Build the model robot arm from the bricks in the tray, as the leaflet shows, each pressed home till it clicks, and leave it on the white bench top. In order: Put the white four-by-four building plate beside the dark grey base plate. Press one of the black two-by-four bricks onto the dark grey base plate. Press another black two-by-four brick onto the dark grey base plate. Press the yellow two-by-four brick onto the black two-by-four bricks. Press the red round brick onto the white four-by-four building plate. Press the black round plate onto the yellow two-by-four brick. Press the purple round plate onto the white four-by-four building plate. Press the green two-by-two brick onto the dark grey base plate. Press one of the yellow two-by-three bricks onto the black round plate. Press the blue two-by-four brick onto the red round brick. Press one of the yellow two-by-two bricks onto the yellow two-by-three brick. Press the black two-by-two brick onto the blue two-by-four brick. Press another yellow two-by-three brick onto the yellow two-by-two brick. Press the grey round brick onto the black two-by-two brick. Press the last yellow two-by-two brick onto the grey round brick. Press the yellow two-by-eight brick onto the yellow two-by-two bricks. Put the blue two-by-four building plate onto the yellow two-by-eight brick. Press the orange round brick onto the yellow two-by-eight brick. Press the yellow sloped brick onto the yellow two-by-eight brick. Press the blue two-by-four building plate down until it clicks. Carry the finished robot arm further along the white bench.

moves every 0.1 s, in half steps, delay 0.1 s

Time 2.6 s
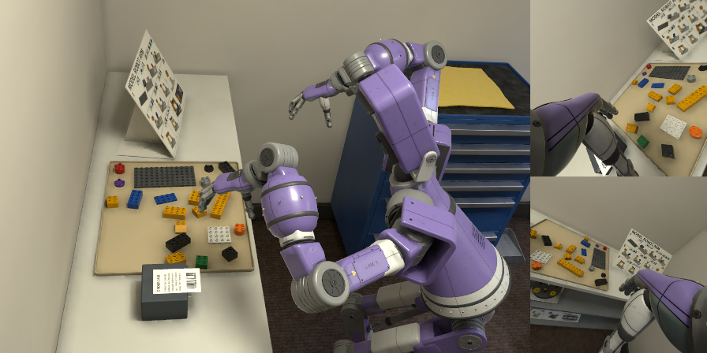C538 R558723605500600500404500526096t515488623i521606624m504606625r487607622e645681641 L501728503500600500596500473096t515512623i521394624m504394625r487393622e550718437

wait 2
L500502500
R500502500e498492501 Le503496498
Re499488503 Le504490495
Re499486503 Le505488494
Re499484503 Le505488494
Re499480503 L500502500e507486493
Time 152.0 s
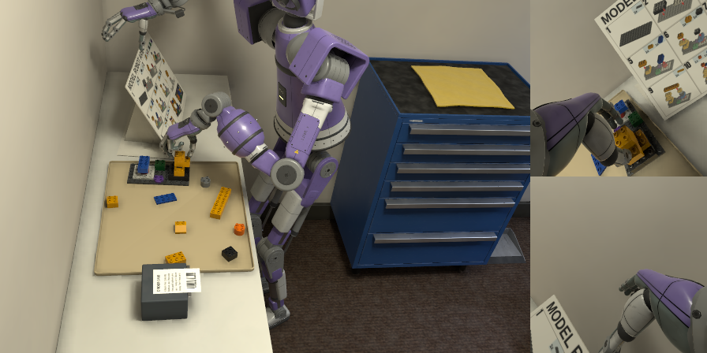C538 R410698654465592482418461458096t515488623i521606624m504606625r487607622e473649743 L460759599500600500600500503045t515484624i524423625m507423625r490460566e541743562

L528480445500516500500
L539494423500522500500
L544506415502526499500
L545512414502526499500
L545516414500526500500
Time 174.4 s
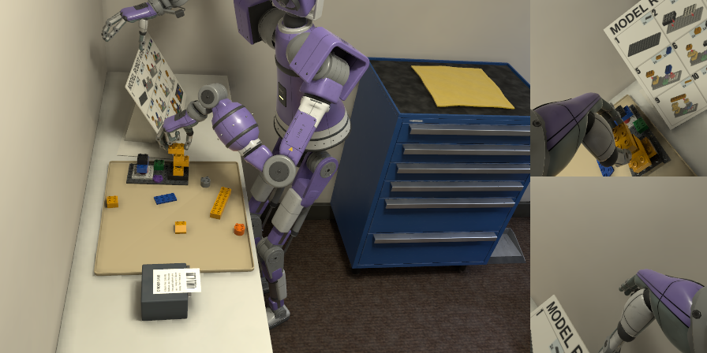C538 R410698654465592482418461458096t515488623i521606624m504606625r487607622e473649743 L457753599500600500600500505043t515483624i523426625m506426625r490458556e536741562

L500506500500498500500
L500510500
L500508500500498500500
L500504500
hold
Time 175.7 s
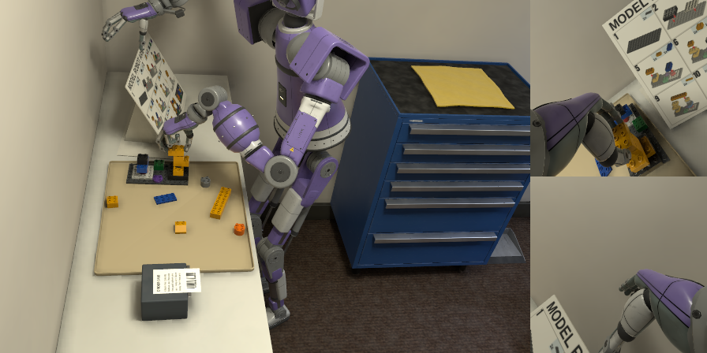C538 R411698654465592482418461458096t515488623i521606624m504606625r487607622e473649743 L457756599500600500600500507042t515483624i524426625m506426625r490457556e537742562

L500520500m499517495r500500499
L500518500i498517496m500518494
L500510500
L500502500
L500502500
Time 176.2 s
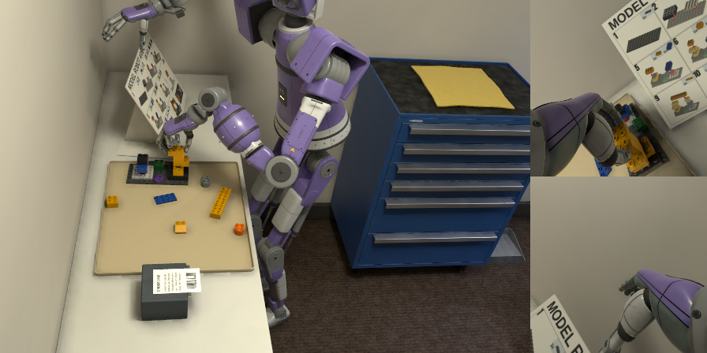C538 R411698654465592482418461458096t515488623i521606624m504606625r487607622e473649743 L457756599499600500600501507041t515483624i524427625m506427625r490457556e537742563

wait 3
Lt502472493i499513497m499514496
L500502500t501490499i500504500m500505499
Lt500501500i500499500m500499500
Lt500501500i500499500m500499500
Lt500501500i500498500m500498500
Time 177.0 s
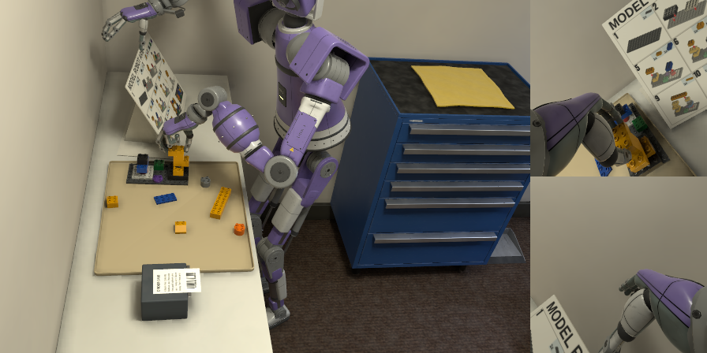C538 R410698654465592482418461458096t515488623i521606624m504606625r487607622e473649743 L457755599500600500600500507044t515484624i524426625m507426625r490457556e537742563

Lt500502500i500498500m500498500
Lt500505500i500494500m500494500r500501502
Lt500505500i500493500m500494500r500501505
Lt500503500i500496500r500503506
Lt501500500r500502506
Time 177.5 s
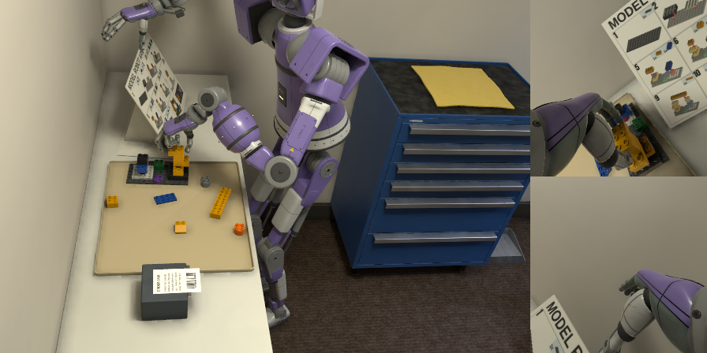C538 R410698654465592482418461458096t515488623i521606624m504606625r487607622e473649743 L457756599500600500600500507054t515489624i524420625m507420625r490458558e537742563

Lt500499500r500501505
L500498500r500500504
Lt500499500
L500494500
L502490499
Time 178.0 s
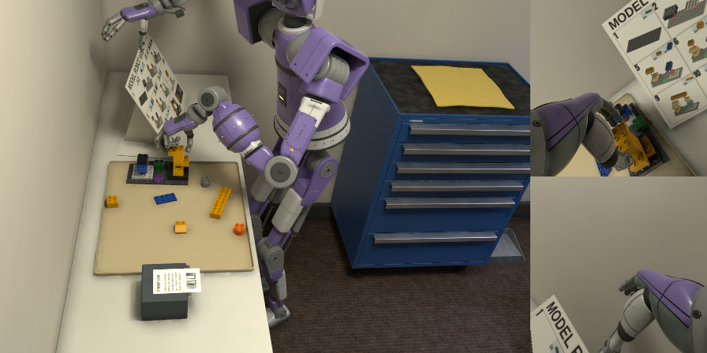C538 R410698654465592482418461458096t515488623i521606624m504606625r487607622e473649743 L457756599500600500600500507056t515489624i524418625m507418625r490460565e537742563

L512478497500502500500
L526468492500506500500
L550474481500512500500
L570490472499516498500
L576518470499518498500
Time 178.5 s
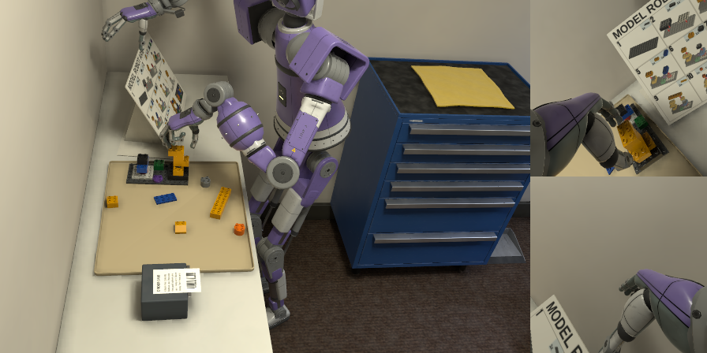C538 R410698654465592482418461458096t515488623i521606624m504606625r487607622e473649743 L463750597499600500600501502056t515489624i524418625m507418625r490460566e539741559

L564544473500516500500
L553566481500512500500
L541574489
L529566493500504500500
L517550496
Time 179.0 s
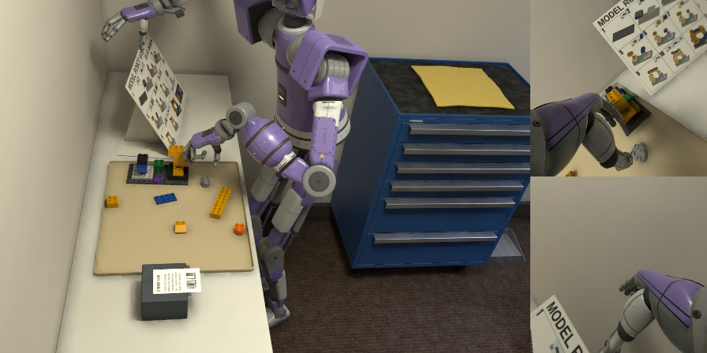C538 R410698654465592482418461458096t515488623i521606624m504606625r487607622e473649743 L480762591500600500599500490056t515489624i524418625m507418625r490460566e565740552

L508534497
L503520501
L500510500499502498500
hold
hold
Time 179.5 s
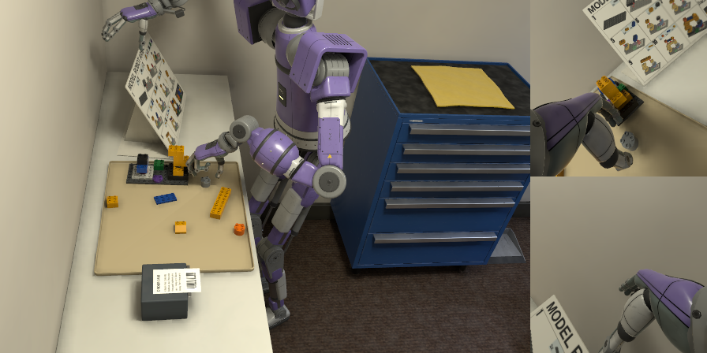C538 R410698654465592482418461458096t515488623i521606624m504606625r487607622e473649743 L482771590500600499599500488056t515489624i524418625m507418625r490460566e570740552

hold
L500516500t500495500i500505500m500505500
L498532501t501491499i499504500m500504499
L499532503t500498500i500502500m500502500
L498522501t500496500i500502500m500502500
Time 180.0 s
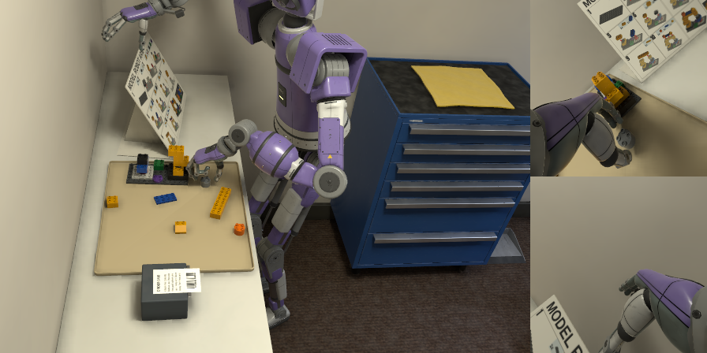C538 R410698654465592482418461458096t515488623i521606624m504606625r487607622e473649743 L482775590500600499599500488046t515483624i524422625m506422625r490460566e571740553

L500514500t500487498i500508499m500508499r500500498
Lt500498500i500501500m500501500r500500501
Lt500503500m500499500r500500501
L500500500t500508501
hold
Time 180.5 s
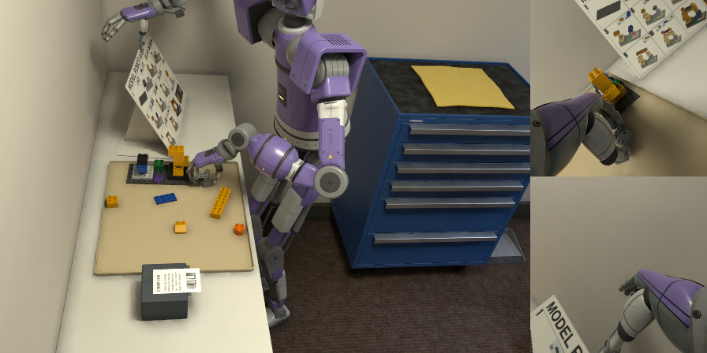C538 R410698654465592482418461458096t515488623i521606624m504606625r487607622e473649743 L482778590500600499599500488042t515481624i524424625m507423625r490460566e572741554

hold
Lt500495500i500504500m500504500
hold
Li500504500m500504500
Lt500496500i500504500m500504500
Li500504500m500504500
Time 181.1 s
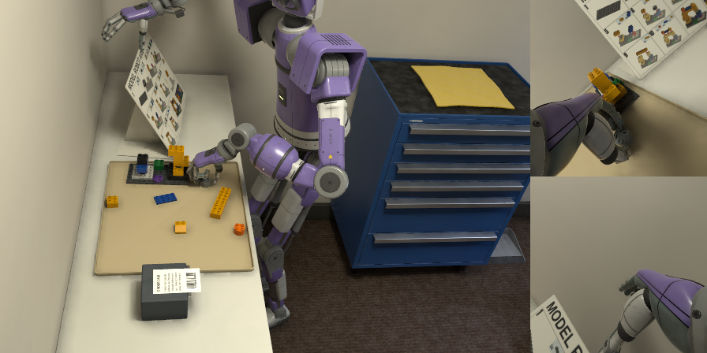C538 R410698654465592482418461458096t515488623i521606624m504606625r487607622e473649743 L482778590500600499599500488036t515478624i524427625m506427625r490460566e572741554

Lt500497500i500504500m500504500
Lt500497500i500504500m500504500
Lt500497500i500504500m500504500
Lt500497500i500504500m500504500
Lt500501500i500499500m500504500
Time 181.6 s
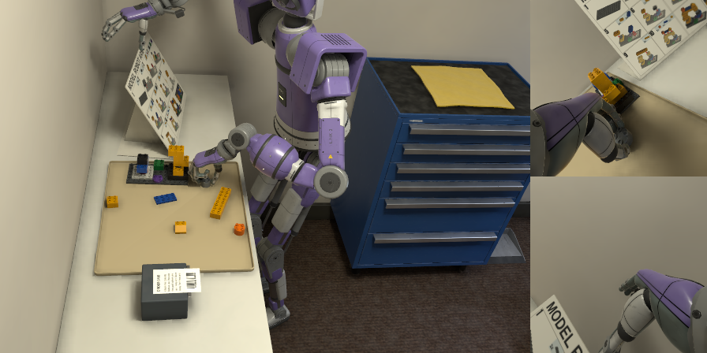C538 R410698654465592482418461458096t515488623i521606624m504606625r487607622e473649743 L482778590500600499599500488027t515475624i524433625m506433625r490460566e572741554

Lt500497500i500501500m500501500
Lt500491498i499504499m500502499r500500498
Lt501486497i499506499m500504498r500500497
Lt501490498i499504499m500503499
Lt501490498i499506499m500505499r500500497
Lr500500497
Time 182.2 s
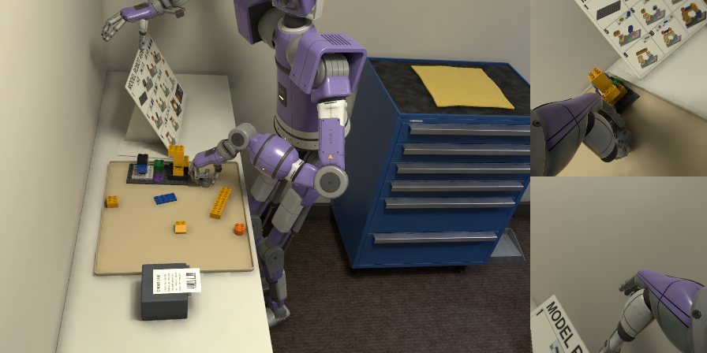C538 R410698654465592482418461458096t515488623i521606624m504606625r487607622e473649743 L482778590500600499599500488026t515474624i524433625m507433625r490460564e572741554

Lt501490498m499506498
Lt501489498r500500497
hold
L498492501t501488497m500505498r500499497
L496474501502502499500i499506498r500499497e487492487
L487450502503504501500e472490483
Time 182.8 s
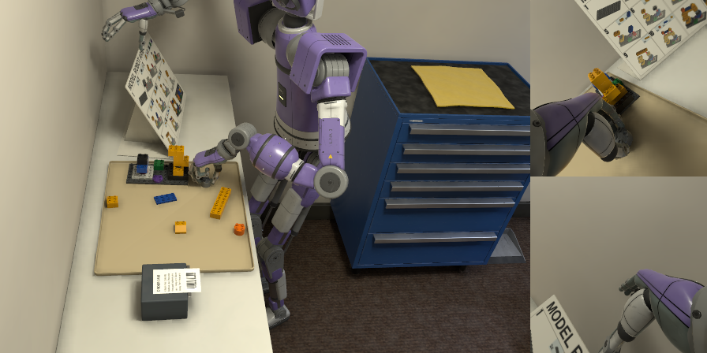C538 R410698654465592482418461458096t515488623i521606624m504606625r487607622e473649743 L482777590500600499599500488025t515474624i523433626m506434625r490459559e572741554

L475428502500504500500t501487497i499507498m500506498r500499498e449492486
L466414504500506500500
L462410504500506500500
L456422506500508500500t501486496r499499500
L441430509500510500500
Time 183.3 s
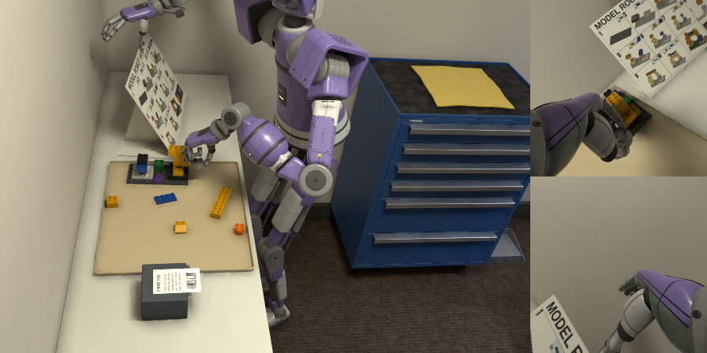C538 R410698654465592482418461458096t515488623i521606624m504606625r487607622e473649743 L475758591500600500599500483025t515474624i523433625m506434625r490458556e558738550

L427452511500514500500
L417476513500516500500
L411494512500516500500
L407506513500516500500
L407518513500516500500
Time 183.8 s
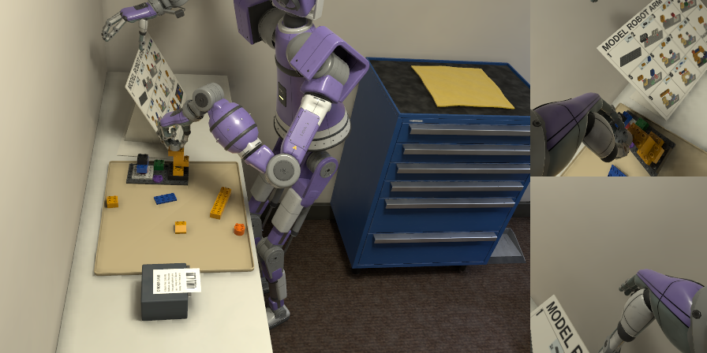C538 R410698654465592482418461458096t515488623i521606624m504606625r487607622e473649743 L455747594500600500595500470025t515474624i523433625m506434625r489457556e534733553

L411530512499516503500
L429536510499512503500
L453536505499508503500
L473530504
L487522502501502502500
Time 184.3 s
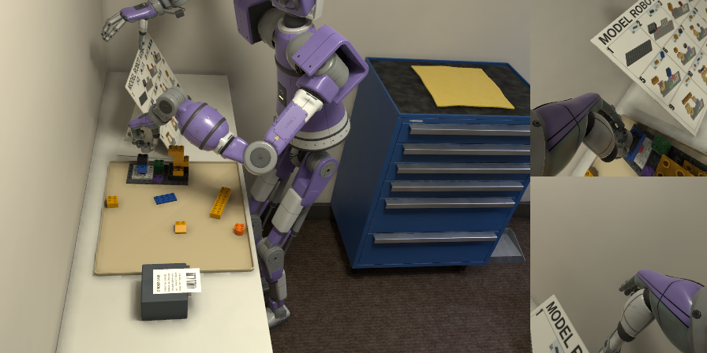C538 R410698654465592482418461458096t515488623i521606624m504606625r487607622e473649743 L434754597501600500591499458025t515474624i523433625m506434625r489457556e520730560

L494514499
L497508499
L500504500
hold
hold
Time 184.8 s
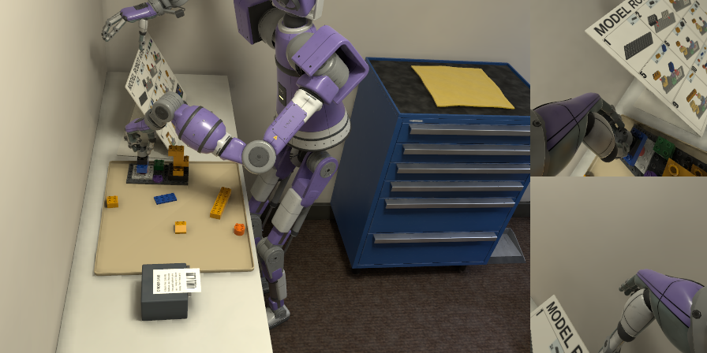C538 R410698654465592482418461458096t515488623i521606624m504606625r487607622e473649743 L432757597500600500590500457025t515474624i523433625m506434625r489457556e519730561

hold
L499508498500498500500
L499514498500496500500
L500510500500496500500
L500504500
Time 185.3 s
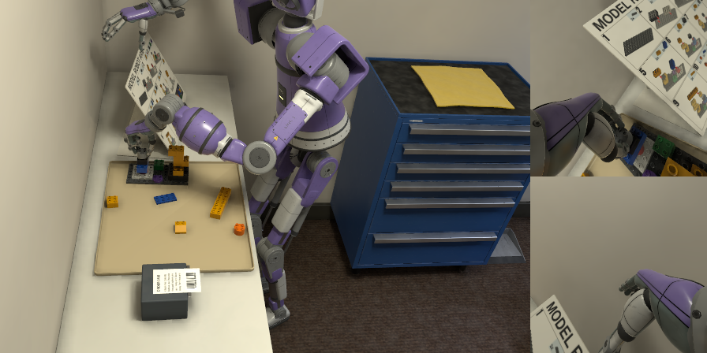C538 R410698654465592482418461458096t515488623i521606624m504606625r487607622e473649743 L432759597500600500591500459025t515474624i523433625m506434625r489457556e520731561

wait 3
Lt501478494i499512497m500511496
L499504498500498500500t503467488i498517495m499516493
L499510498t503467487
L500516500t504466486i497518494m499517492
L500520500m500516493
L499522498
